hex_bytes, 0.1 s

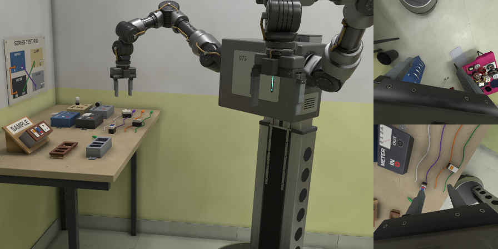R -283 354 1886, 0 100 -1, 86 0 51, 56. L 219 199 969, 0 100 0, 69 0 -72, 110. Base. Camera 523, 1 25 97, 100 -3 0

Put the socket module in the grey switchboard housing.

8DB8A28637FF8026797DA800800800800800800000800800800
